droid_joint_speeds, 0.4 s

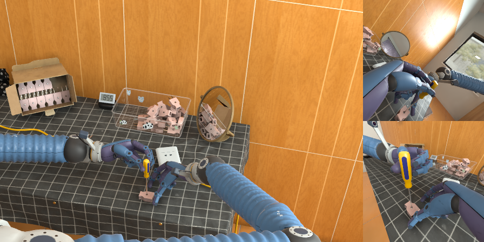R joints 80 66 -94 100 128 -33 -12, 676 -294 627, -31 56 -77, 88 47 -1, 37, tips 15 4 144, 15 78 142, 6 35 80, -9 31 70. L joints 71 20 -86 87 -3 20 153, 668 -267 742, -55 -84 -1, -84 55 -4, 13, tips 17 -27 145, 24 -55 142, 7 -55 142, -9 -29 61. Torso joints 217. Camera -521 -616 1936, 76 15 -64, 22 -97 3

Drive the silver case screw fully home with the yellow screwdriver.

[0.00, 0.00, 0.00, 0.00, 0.00, 0.00, 0.00, 0.68, 0.000, 0.000, 0.000, 0.000, 0.000, 0.000, 0.000, 0.000, 0.000, 0.000, 0.000, 0.000, 0.19, -0.13, -0.18, -0.30, -0.01, 0.55, 0.13, 1.00, 0.000, 0.000, 0.000, 0.000, 0.000, 0.000, 0.000, 0.000, 0.000, 0.000, 0.000, 0.000, 0.000]
